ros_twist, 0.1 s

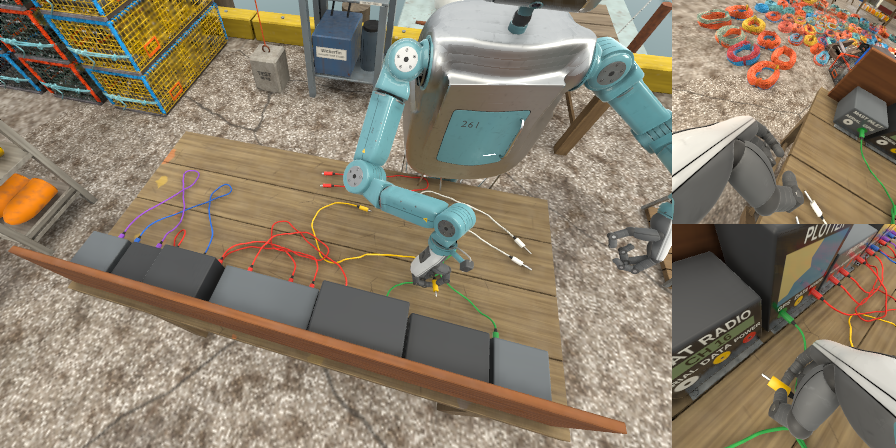R 520 -130 896, 26 49 -83, 4 -86 -50, 0, tips 18 35 106, 18 57 109, 7 44 63. L 454 279 981, 0 -82 -57, -74 -38 56, 14, tips 17 -26 106, 17 -68 108, 7 -43 74. Base. Camera 804 -361 1672, -51 -5 -86, -5 100 -3

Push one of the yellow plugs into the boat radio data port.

right_twist: {linear: {x: 0.060, y: 0.077, z: -0.075}, angular: {x: 0.19, y: 0.02, z: -0.63}}
right_gripper: {position: 0.000}
right_thumb: {thumb_x: 0.000, thumb_y: 0.000, thumb_z: 0.000}
right_index: {index_x: 0.000, index_y: 0.000, index_z: 0.000}
right_middle: {middle_x: 0.000, middle_y: 0.000, middle_z: 0.000}
left_twist: {linear: {x: 0.000, y: 0.000, z: 0.000}, angular: {x: 0.00, y: 0.00, z: 0.00}}
left_gripper: {position: 0.014}
left_thumb: {thumb_x: 0.000, thumb_y: 0.000, thumb_z: 0.000}
left_index: {index_x: 0.000, index_y: 0.000, index_z: 0.000}
left_middle: {middle_x: 0.000, middle_y: 0.000, middle_z: 0.000}
cmd_vel: {linear: {x: 0.000, y: 0.000}, angular: {z: 0.00}}
